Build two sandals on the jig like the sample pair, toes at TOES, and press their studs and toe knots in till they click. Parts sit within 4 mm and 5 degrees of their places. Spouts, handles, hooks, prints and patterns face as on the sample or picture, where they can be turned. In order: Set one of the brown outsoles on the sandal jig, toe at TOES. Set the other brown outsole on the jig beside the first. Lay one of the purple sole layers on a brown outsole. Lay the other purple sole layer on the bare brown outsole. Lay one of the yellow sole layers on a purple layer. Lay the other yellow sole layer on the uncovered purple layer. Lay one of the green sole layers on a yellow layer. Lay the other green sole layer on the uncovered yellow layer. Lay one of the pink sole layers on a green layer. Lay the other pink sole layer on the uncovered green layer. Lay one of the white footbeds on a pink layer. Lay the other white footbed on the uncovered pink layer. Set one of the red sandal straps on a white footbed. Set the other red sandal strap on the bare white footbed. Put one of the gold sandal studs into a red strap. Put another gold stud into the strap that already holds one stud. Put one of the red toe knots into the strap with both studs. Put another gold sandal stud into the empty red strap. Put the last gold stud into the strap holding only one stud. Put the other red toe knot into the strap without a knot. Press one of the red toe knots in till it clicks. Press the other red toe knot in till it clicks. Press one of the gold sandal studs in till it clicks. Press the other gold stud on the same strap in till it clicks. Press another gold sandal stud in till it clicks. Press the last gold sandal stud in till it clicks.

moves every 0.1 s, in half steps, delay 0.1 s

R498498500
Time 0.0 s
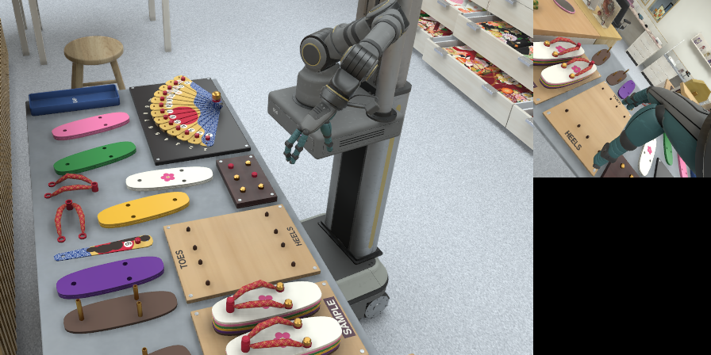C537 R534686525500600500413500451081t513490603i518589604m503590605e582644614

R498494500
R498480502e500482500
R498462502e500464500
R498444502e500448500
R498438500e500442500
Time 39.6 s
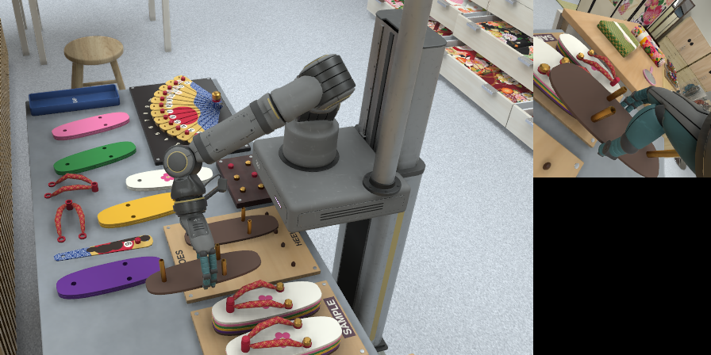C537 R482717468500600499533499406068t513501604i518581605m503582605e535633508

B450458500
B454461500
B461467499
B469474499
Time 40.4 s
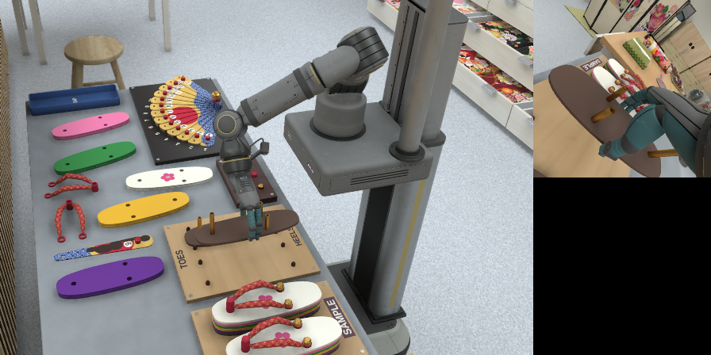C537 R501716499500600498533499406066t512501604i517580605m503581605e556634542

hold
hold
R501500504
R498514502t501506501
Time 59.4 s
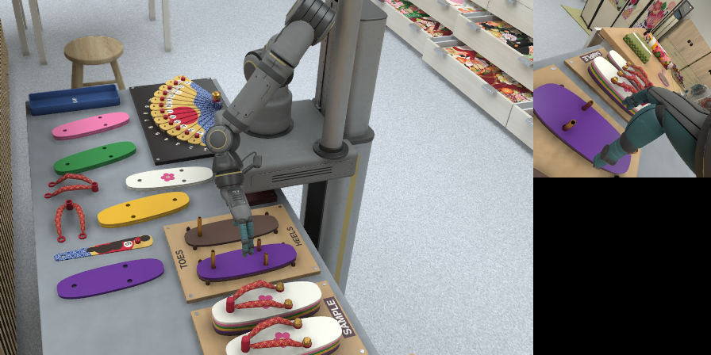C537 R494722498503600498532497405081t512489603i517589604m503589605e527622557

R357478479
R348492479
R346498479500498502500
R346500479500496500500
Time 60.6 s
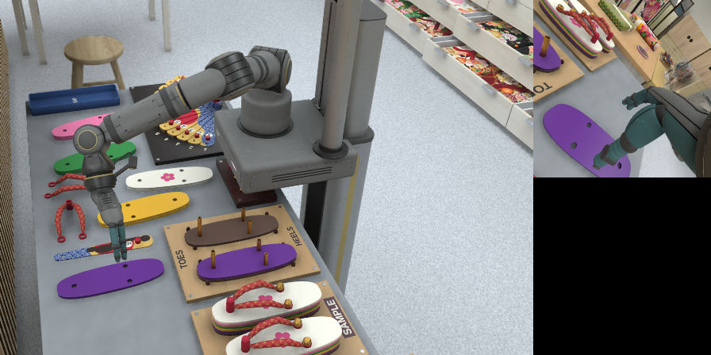C537 R429724487501600499537499407081t512489603i517589604m503589605e485651538

R479538497
hold
hold
hold
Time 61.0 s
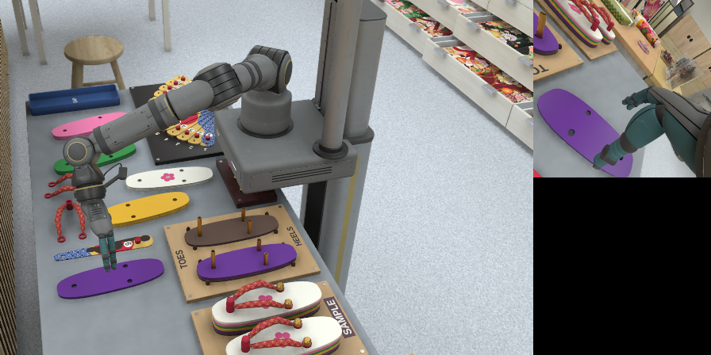C537 R427729487501600499537498407081t512489603i517589604m503589605e482655539

R500498502
hold
R500500502
R500514502
R500532502
R500552500500498502500
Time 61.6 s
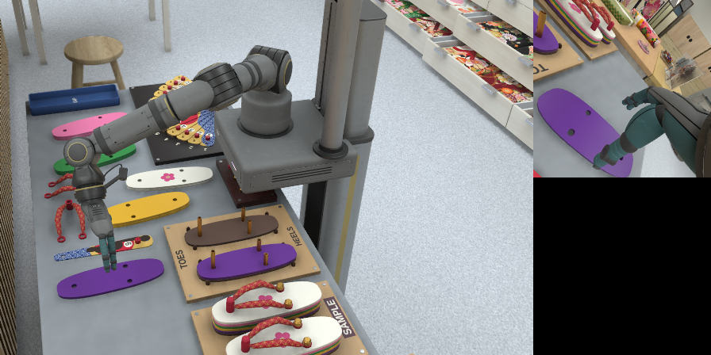C537 R427730487501600499537498407081t512489603i517589604m503589605e482656538

R500566500
R502572500
R502570502
R500558502
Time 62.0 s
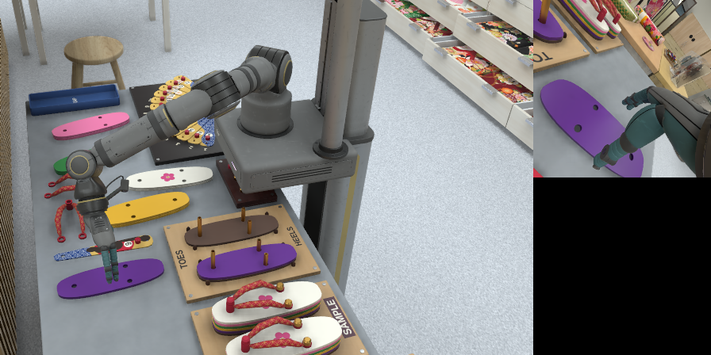C537 R427738487500600499537499407081t512489603i517589604m503589605e481660538

R500542502
R498526502
hold
hold
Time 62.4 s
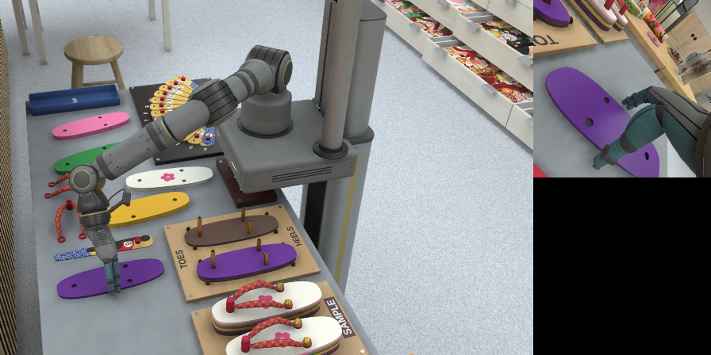C537 R427746487500600499537499407081t512489603i517589604m503589605e479665538

R500500502
hold
hold
Rt500508502i500498501m500497500
Rt500510502i500495501m500495500
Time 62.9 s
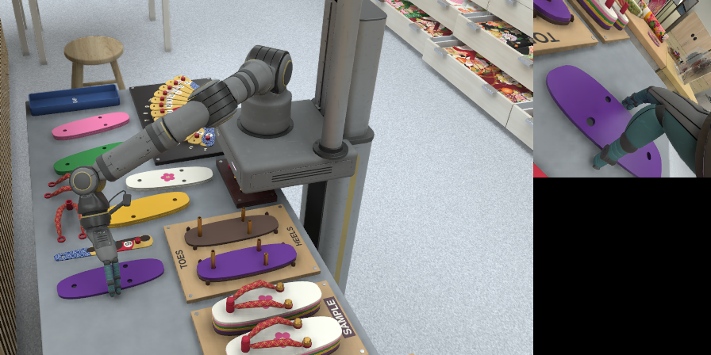C537 R427747487500600499537499407081t512490603i517588604m503589605e479665538

hold
Rt500505500i500495500m500495500
Rt500499500i501500500m500495500
Rt500502500i500498500m501500500
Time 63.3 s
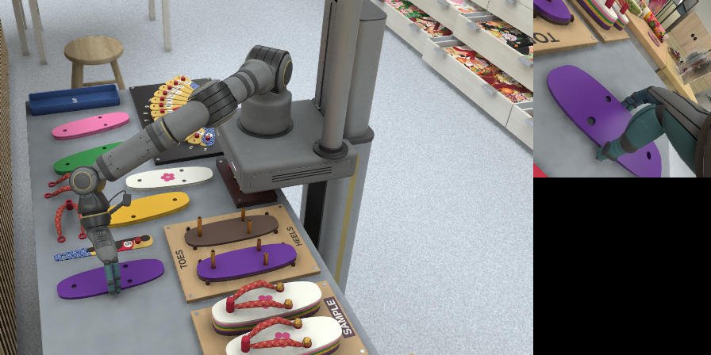C537 R427747487500600499537499407075t512496604i517584605m503584605e479665538

R498496502i500499501m500501500
R498482502
R498464502
R500436502i500498500
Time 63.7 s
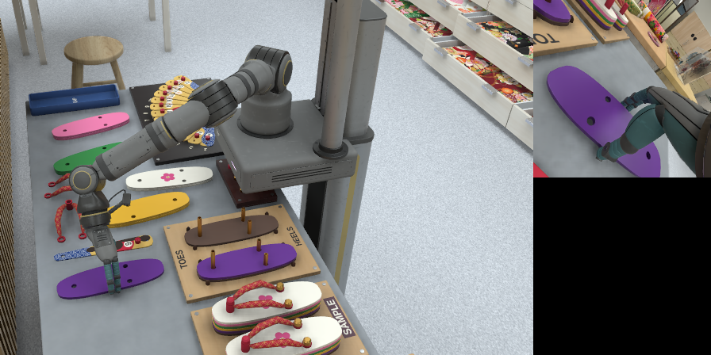C537 R427746487500600499537499407076t513497604i518585605m503585605e479665538

R500410500
R502390502
R506378501
R526378498
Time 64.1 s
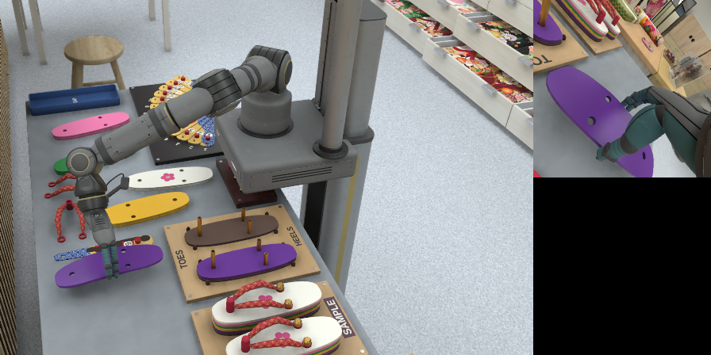C537 R428730487500600499537499407076t512497604i518584605m503585605e483656538

R552388493500502498500e554420507
R585416486
R612448481501504496500
R630474478
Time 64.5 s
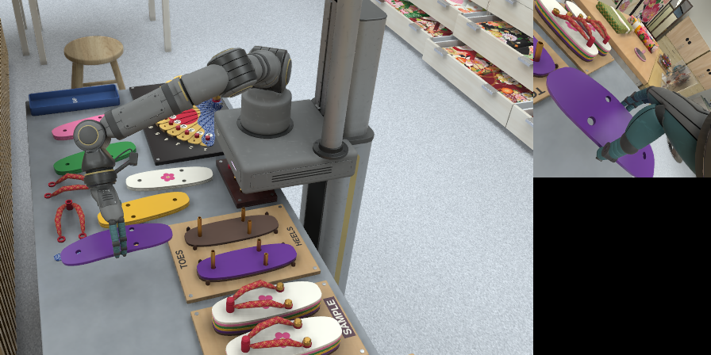C537 R438716485500600498536498407076t512497604i518584605m503585605e493644539

R638490477501504496500
R632498478501504496500
R620504480
R595508484
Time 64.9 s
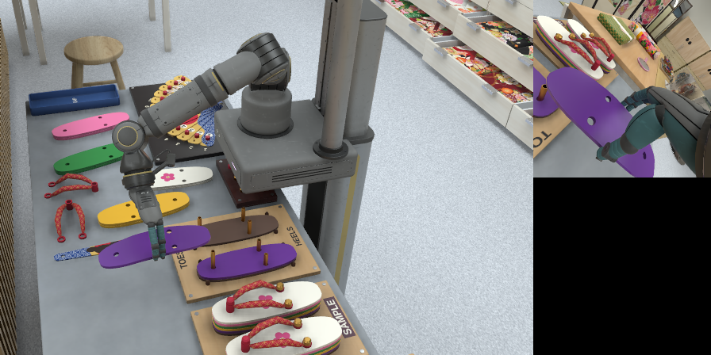C537 R459715481502600499534498406076t512497604i518584605m503585605e508637540

R567512489502502498500
R539510493
hold
hold
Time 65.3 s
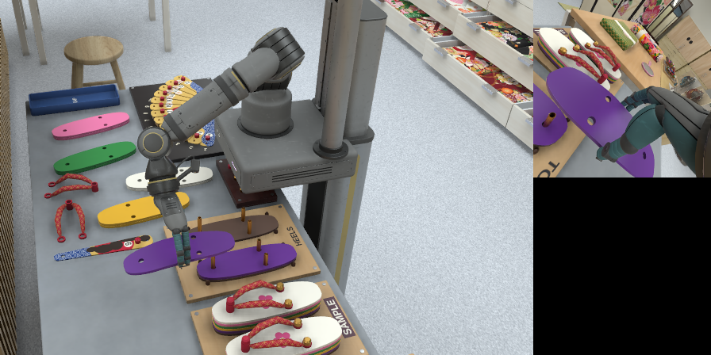C537 R467716479503600500533499406076t512497604i518584605m503585605e513636541

R500500502
hold
hold
B498498500
B491491500
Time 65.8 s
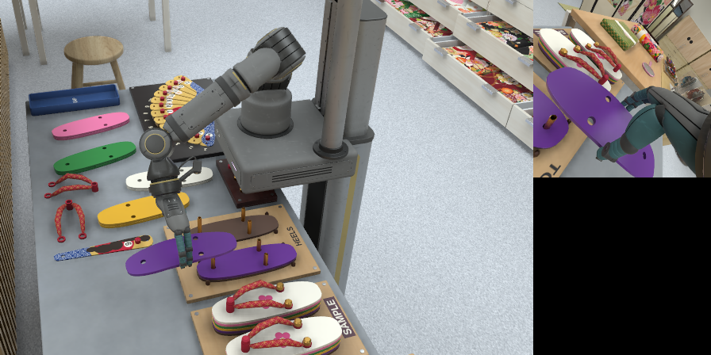C537 R468716479503600500533499406076t512497604i518584605m503585605e513636541

B480481500
B470470500
B462462500
B457457500
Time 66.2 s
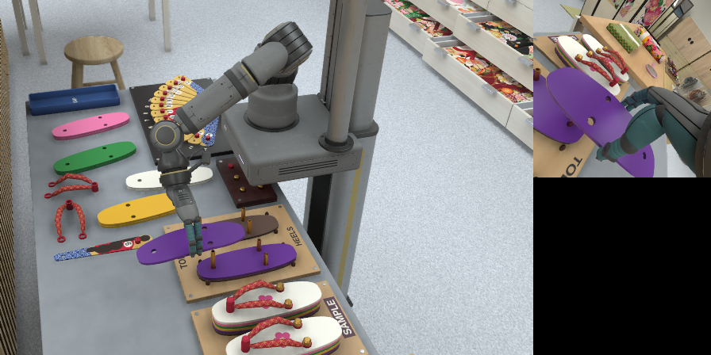C537 R473717490503600500534499406076t512497604i518584605m503585605e518635550

B454455500
B455455500
B458457500
B463463500
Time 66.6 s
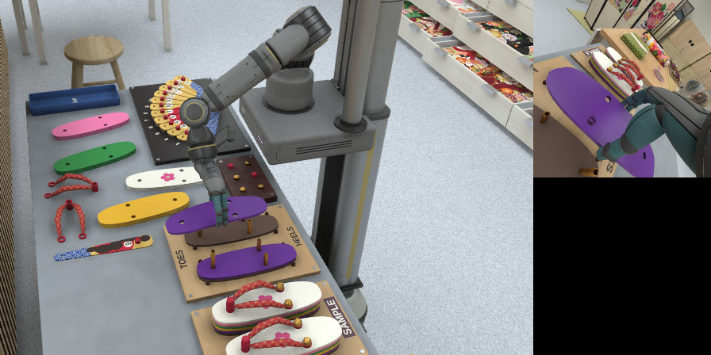C537 R486716516503600500533499406076t512497604i518584605m503585605e532636578

B470471500
B480480500
R497500496500500500500 B491490500
hold
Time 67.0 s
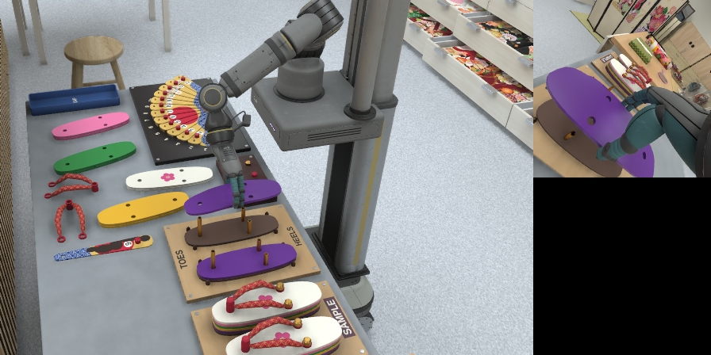C537 R492716528503600500533499406076t512497604i518584605m503585605e537636588

hold
R500500500
hold
hold
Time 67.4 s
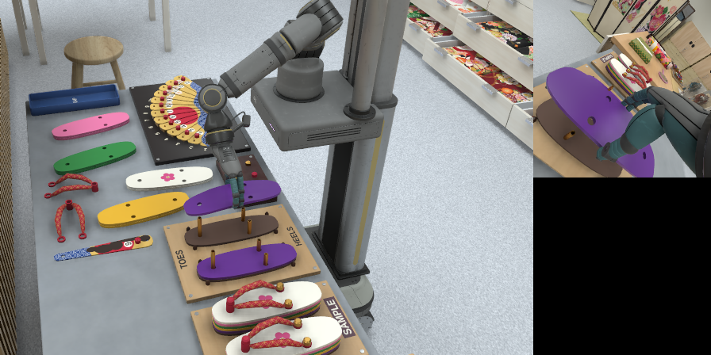C537 R492716527503600500533499406076t512497604i518584605m503585605e537636589

hold
R498510500498500502500
R500520502499500504500
R500532500497500507500
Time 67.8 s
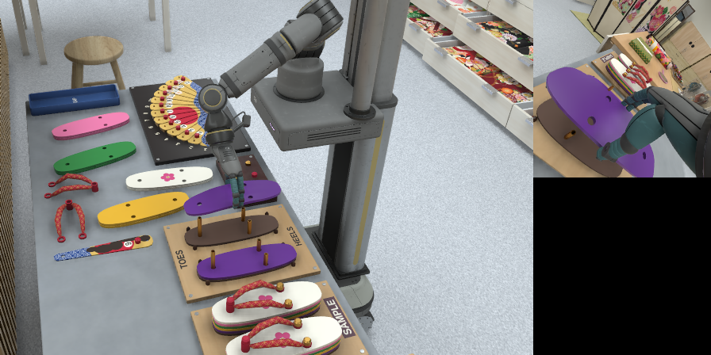C537 R492718527502600499533498406076t512497604i518584605m503585605e537636589

R500538500497500509500
R500538500495500509500
R500534502497500509500
R500522502
